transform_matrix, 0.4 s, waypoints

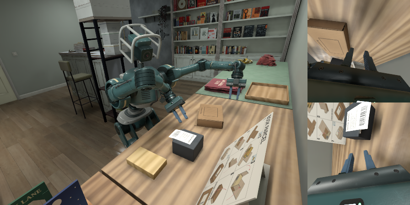R 372 -3 94, 76 -17 -63, -62 -47 -62, 31. L 483 381 123, 16 -47 -87, 94 33 0, 31. Base. Camera 837 -590 546, -70 58 -42, 66 74 -8
right matrix: 0.195 -0.622 0.758 0.372 -0.865 -0.473 -0.166 -0.003 0.462 -0.624 -0.631 0.094; gripper: 0.031
left matrix: -0.288 0.944 0.163 0.483 0.817 0.331 -0.472 0.381 -0.499 -0.003 -0.866 0.123; gripper: 0.031
base: 0.000 0.000 0.000

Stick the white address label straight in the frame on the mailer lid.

right matrix: 0.195 -0.622 0.758 0.372 -0.866 -0.472 -0.164 -0.004 0.460 -0.624 -0.631 0.094
left matrix: -0.288 0.944 0.164 0.482 0.818 0.331 -0.471 0.380 -0.499 -0.002 -0.867 0.124
base: -0.034 -0.054 0.079
